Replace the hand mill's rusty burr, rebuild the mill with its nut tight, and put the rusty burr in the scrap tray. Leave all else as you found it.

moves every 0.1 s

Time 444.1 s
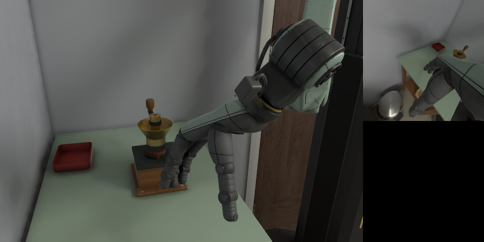C522 R503577352483594472432509573115t519487648i527625649m505626650r484626645e569552422

hold
Rm500498500
Ri497500500m500477498r500488501
Ri495500500m501448482r500451492
Ri493500499m502436455r502430465
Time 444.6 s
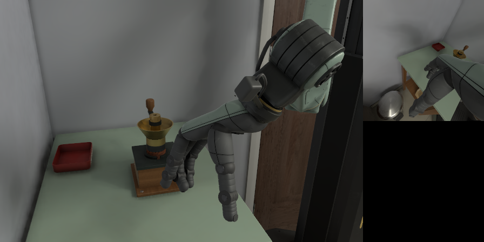C522 R503577352483594472432509573099t519487648i523624649m506585640r483592643e569552422

Rm502453450r503440438
Rm502480464r504472445
hold
Rm500498492r500500491
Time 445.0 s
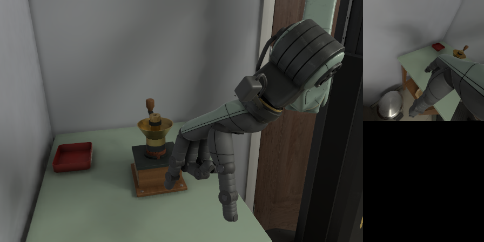C522 R503577352483594472432509573081t520487647i520621650m508553595r487548581e569552422

Ri500501500m500500495
R499500505499500501500t500503501i500497500m500500496
R498500511498499504500t500507501i500494500
R496499522496498508500t500510501i500491500
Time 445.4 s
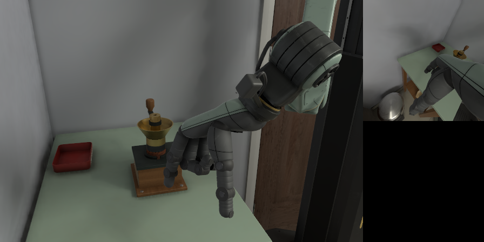C522 R502577355479593469431508572073t520492649i520615650m508552590r487548580e570554424

R494498533494498511500t500511500i500490500
R493497542493498513500t500510500i500490500
R492495545493498513500t500510500i500489498
R491494546494498513500t500510500i500489492
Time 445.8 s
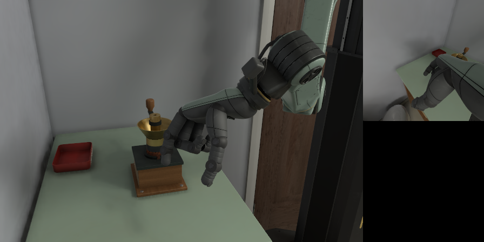C522 R498574372464584459427502569053t520505649i520601649m508552590r487548580e577564444

R491494546495498512500t500510495i501490486
R491494545497498509500t501511488i502491483
R490493545500498507500t501510484i502492488
R489492545502499504500t501507487i501496495
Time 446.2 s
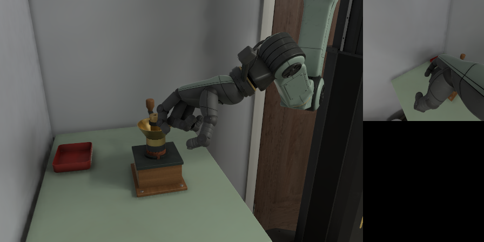C522 R494571392456578456425495566032t521519635i522588631m508552590r487548580e585569463

R489492545504499501500t501505491i500498499
R488493544506499498500t501505495i500499500
R488494543508499495500t500505500i501494498m500500498r500500498
R488496542510499493500t500499499i500499500m500500499r500500499
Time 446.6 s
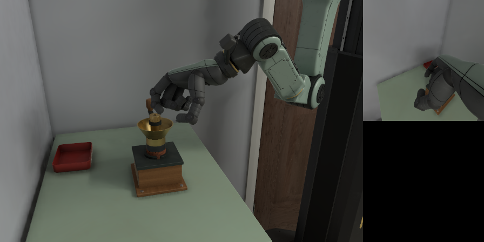C522 R489568412461584462423493563024t522525630i523585629m508552589r487548579e588570470

R489497540512498491500t500501499m500500501
R489499536513498490500t500505498i500496499m500500499r500500499
R489501532512499489500t500499500i500501500m500500501r500500501
R490503529512499489500t500501500i500499500
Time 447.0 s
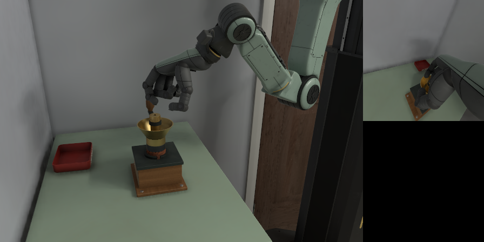C522 R485569428476594477420494560023t522526629i523584630m508552589r487548579e582570468

R491504528512499489500t500498500i499504501
R491506525512499489500
R492507522511499489500
R494507518509499491500
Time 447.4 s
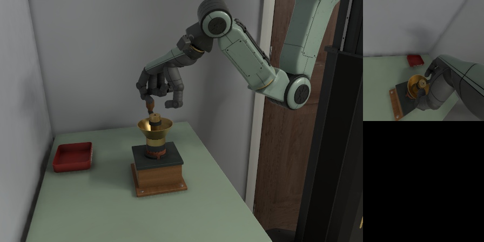C522 R482572440493599493418498557025t522526628i522587630m508552590r487548580e574568464

R495506513506499494500
R497505509505500495500
R498504506504500497500
R498503504502499498500
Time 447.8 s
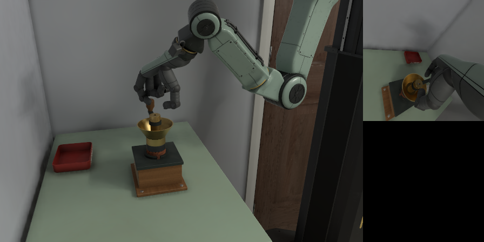C522 R481574444499600499417500556025t522526628i522587630m508552590r487548580e570567463

R499502502501500499500
hold
hold
hold
R499503500
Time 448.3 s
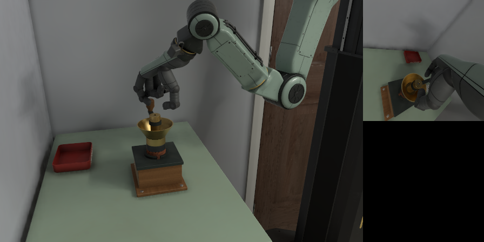C522 R481574444500600500417500556025t522526628i522587630m508552590r487548580e570567463

R498507501
R497512501
R496515500
R497515500
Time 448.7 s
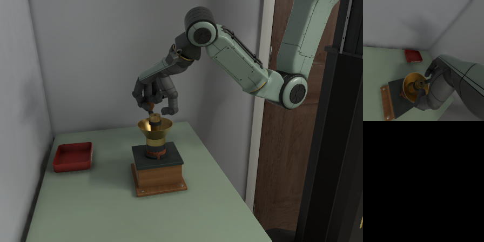C522 R480579444500600500417500557025t522526628i522587630m508552590r487548580e572568464

R499513500t500501500i500498500
R500509501t501505500i501495500
R500505500
R500502500i500495500
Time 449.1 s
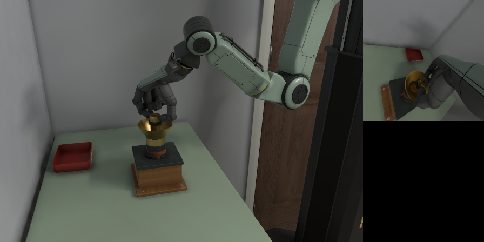C522 R479583444500600500417500557020t522529628i523583630m508552590r487548580e573568465

Rt500502500i500495500
Ri501495500
Rt500502500i501495500
R500500500t500503500i501495500
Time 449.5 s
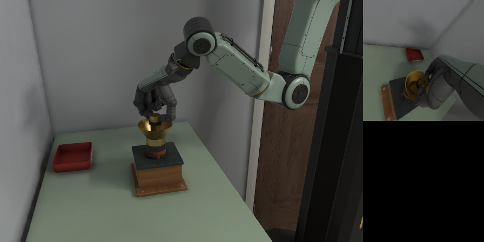C522 R479583444500600500417500556015t522531629i524578631m508552590r487548580e574568465

Rt500499500i500499500
Rt500507497i501493496m500500498r500500498
Rt501515494i502486492m500499496r500500496
Rt502521491i504481489
R500499500500497500500m500500496r500500496
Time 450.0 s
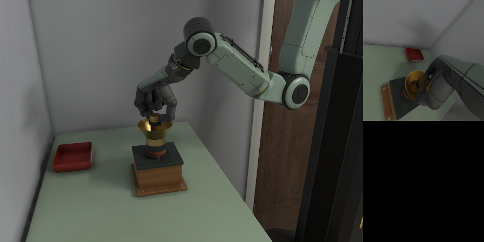C522 R479584444500600500418500557011t522534628i524576630m508552586r487548577e574568465

R499499499500493500500t502521492i503480490m500500496r500500497
R499499499500486500500i501479489m500500496r500500497
R499499500500479500500t505520491m500500496r500500497
R499499501500472500500m500500496r500501497
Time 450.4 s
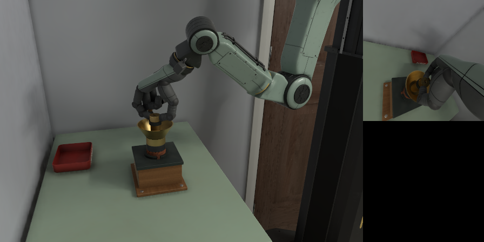C522 R479583444500600500408500538010t520535629i524576630m508552582r487548573e577569468

R499500500500466500500
R499500500500463500500m500500497r500501497
R499500500500463500500
R499500499500464500500m500501498r500501498
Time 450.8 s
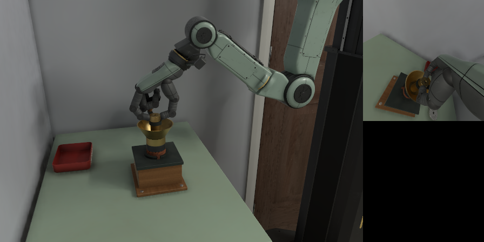C522 R478583444500600501401500485010t521535629i525576631m508552578r487549569e580569472

R499500499500464499500
R500500499499464499500m500502499r500502499
R500500499499468500500
R500500499500475500500
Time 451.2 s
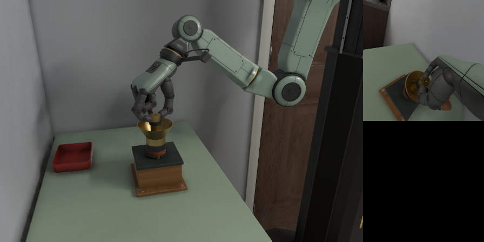C522 R478583444499600500422499438011t521535629i525576631m508554576r487551568e573569473

R500499500500486500500
R501500500500496499500
hold
hold
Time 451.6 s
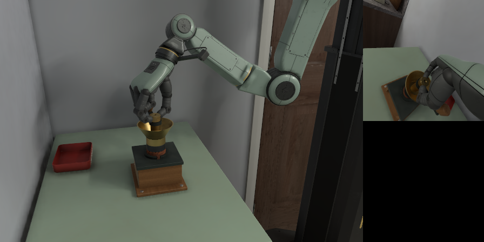C522 R478583444500600499430499428011t521535629i525576631m508554576r487552568e571568474

R501499500t503513494i502486493
R500499500501501500500t501503499i500496499
Rt500499500i500501500
R500498499500501500500
R499497498500502500500t500499499
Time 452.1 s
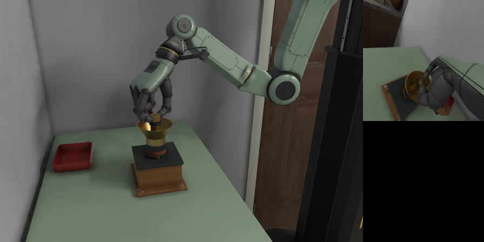C522 R478583444500600500430500429014t521533629i524578631m508554576r487552568e571568474

R498496498500503500500t500499499i500500499
R498495497500504500500t500496500i500503500
R498493497500504500500t500493499i499508500m500499505r500498504
R498493497500504500500t500489499i498511500m500500507r500497507
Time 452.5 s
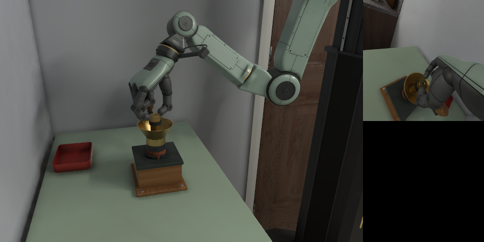C522 R477581443500600500426500433020t521529629i524581631m508554577r487551569e570568473

R498494498500504500500t498488505i497511503m500500507r500497508
R498495498500503500500t497490512i497511509m500500507r500499507
R498496498501503500500t498492516i497510514m500499506r500500505
R498497498501504500500t500493514i498509515m500499505
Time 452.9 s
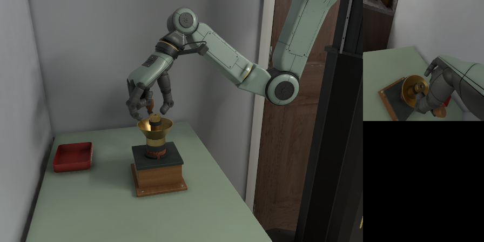C522 R476579442500600500422500437041t519515640i520596640m508553587r487548578e569568473

R498499498500504500500t502497508
R498500498500503500500t501500503i500502504r500500501
R499500498500503500500t502500501
hold
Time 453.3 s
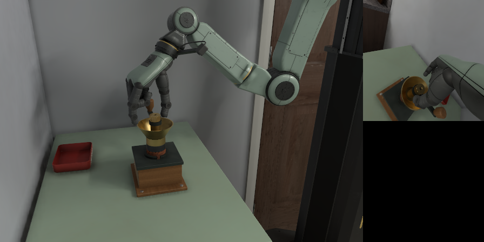C522 R476578441500600500419500441046t521512648i519602650m508552589r487548580e569567472

Rt500498500
Rt498499500
hold
R498500500
R493500499
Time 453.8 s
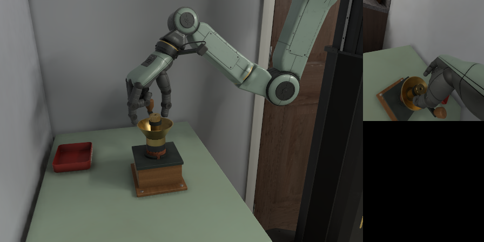C522 R475578441500600500419500442048t520510649i519602650m508552589r487548580e569567472

R488500498
R487500498
R489500498
R489500498t499505500
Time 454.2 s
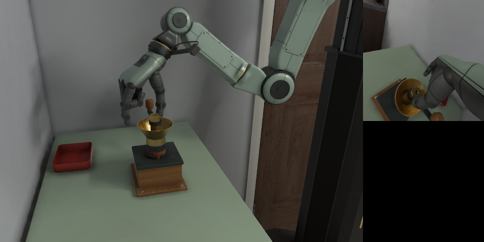C522 R471578441500600500419500442053t519505648i519602650m508552589r487548580e564566471

R488500496t500507500
R489500493t501510500
R491500489t503511501
R496500486t505511501
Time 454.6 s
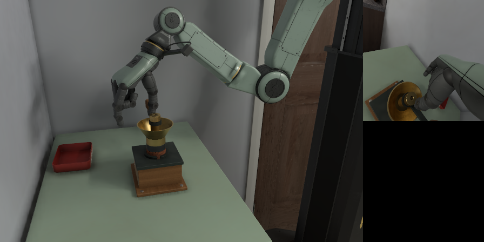C522 R466578439500600501419500441050t514508648i519602650m508552589r487548580e561565471

R502500485t508509501
R508501487t510505501
R513501492t510499501
R515501498t509494501
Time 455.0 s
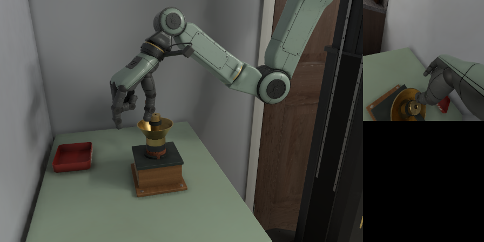C522 R468578434500600501419500441036t519522649i519602650m508552589r487548580e562565469

R515501503t506490500
R512502508t502487500
R508502511t498485500
R503501513t493485500
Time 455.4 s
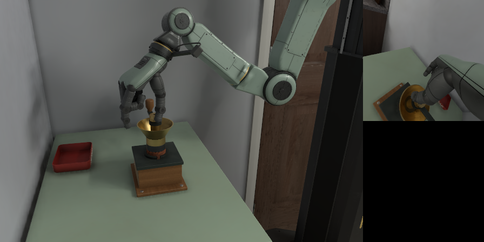C522 R472578435500600500419500442042t529516649i519602650m508552589r487548580e566567470

R498501514t491487499
R493500512t489493499
R490500509t490499499
R489500504t492504500
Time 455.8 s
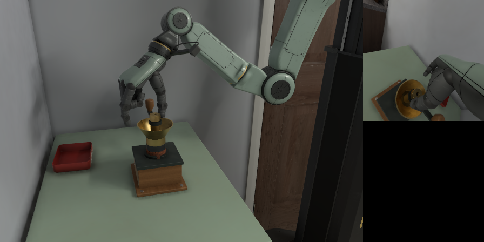C522 R471578440500600500419500442057t522501648i519602650m508552589r487548580e565566471

R488500499t493506500
R489500494t496508500
R492500490t499509500
R497499487t503510501
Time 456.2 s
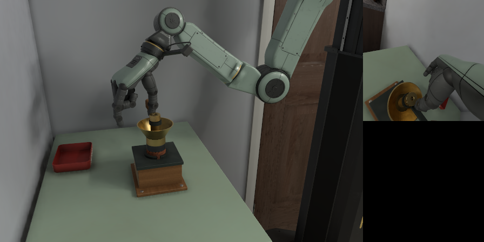C522 R466578438500600500419500441052t512506647i519602650m508552589r487548580e561565471

R501500486t506508501
R507500488t509507501
R513501491t512503501
R515501496t513497501
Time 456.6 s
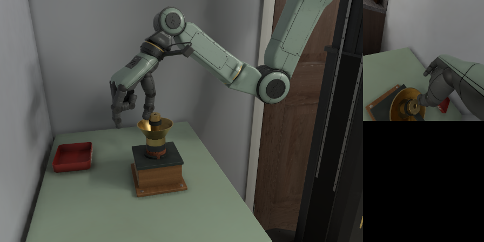C522 R467578434499600500419500441036t512522647i519602650m508552589r487548580e561565469

R516502502t513491502
R514503508t510485502
R510503512t504481501
R505503514t497481500
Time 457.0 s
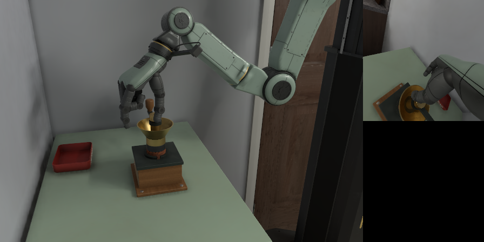C522 R472578435500600500419500441041t530517649i519602650m508552589r487548580e565567470

R499501514t493485499
R493500512t491491499
R490500508t490497500
R489500503t492503500
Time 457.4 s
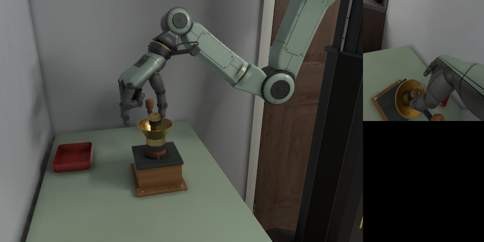C522 R470578440500600500419500442058t522500648i519602650m508552589r487548580e564566471

R489500499t494506500
R490500494t497509500
R493500490t500509500
R497500487t503510501
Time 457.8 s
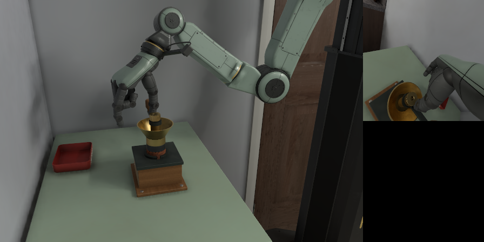C522 R466578439500600500419500441055t512503647i519602650m508552589r487548580e561565471

R501500486t506510501
R507500487t510509502
R513501490t513506501
R516502495t516500502
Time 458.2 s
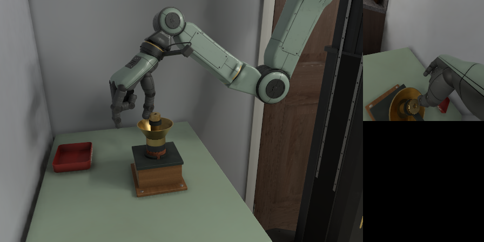C522 R467578434499600500420500441037t510521648i519602650m508552589r487548580e561565469

R517502501t516493501
R514503507t510487501
R510503512t503484501
R504502514t497484500
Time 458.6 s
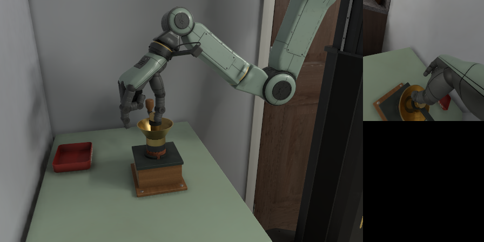C522 R472578435500600500419500441041t530517649i519602650m508552589r487548580e566567470

R498501514t493487500
R493501512t491492499
R491500508t489498500
R489500503t490503500
